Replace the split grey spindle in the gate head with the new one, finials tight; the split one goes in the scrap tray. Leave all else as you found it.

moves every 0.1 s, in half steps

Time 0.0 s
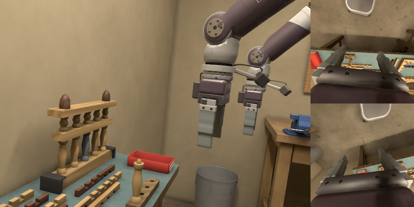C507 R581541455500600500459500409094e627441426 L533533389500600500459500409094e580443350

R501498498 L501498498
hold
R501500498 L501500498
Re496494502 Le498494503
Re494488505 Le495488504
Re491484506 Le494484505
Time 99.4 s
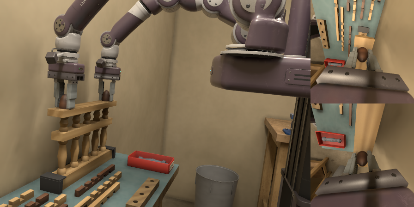C507 R456533508500600499400500502031e509432498 L435532446499600500406499535031e487433424

R503498500500558500500 L503498500500558500500
R503498500500554500500 L504498501500556500500
R503498500500536500500 L503498500500536500500
L504498498500514500500
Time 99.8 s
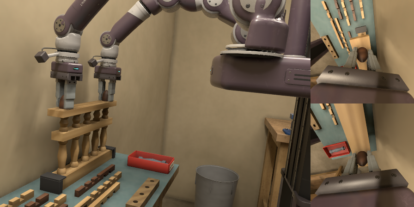C507 R456533508500600499407500536031e509432498 L435532446499600500424500565031e487433424

hold
hold
R503498500500504500516 L503498500500502500515
hold
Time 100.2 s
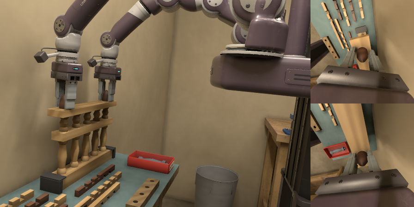C507 R456533508500600499407500538046e509432498 L435532446500600500425500566046e487433424

hold
R503498500
R503492500 L501490498500500500503
R503480500 L501478498
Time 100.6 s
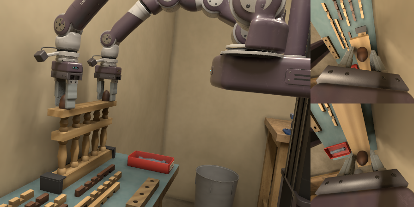C507 R456532508500600499408500538046e509432498 L435531446500600500425500566049e487432424

R506462499500498500511 L505458496500496500510
R508442499500496500500 L512438494500492500500
R523434499500486500535 L523432485500476500535
R546438499500470500500 L543440472500454500500
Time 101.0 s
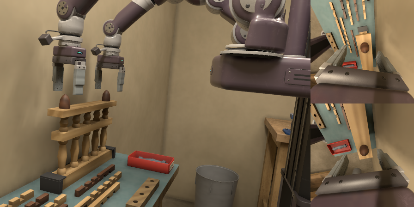C507 R459521508500600499405500532093e513424498 L438519444499600500417499556094e490423422

R570448499500454500507 L561452458500430500500
R590458499500440500500 L574460450500414500500
R597466499500434500500 L581468448501408498500
R597470499500434500500 L579472446501408498500
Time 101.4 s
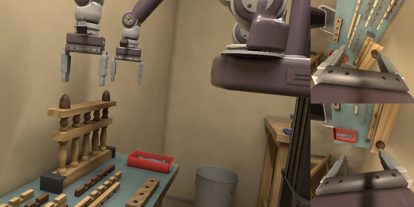C507 R477513508498600499401498489094e525409497 L453511434498600501400498498094e501409415

R583476499501444498500 L565476456500422497500
R560482499500460497500 L547484470500444497500
R534490500500478497500 L527492483500468497500
R514496501500490497500 L512498491
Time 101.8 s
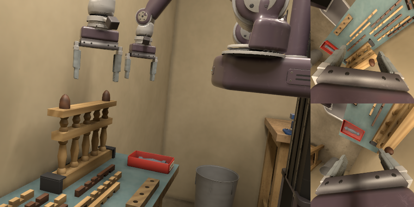C507 R488509508499600499406499465094e534402497 L461508428499600501407499464094e508402411

L502498497498496499500
hold
hold
L506498499
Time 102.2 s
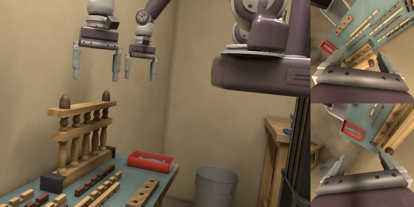C507 R488509508500600499407499464094e534402497 L461508428499600501407499463094e508402411

hold
hold
hold
hold
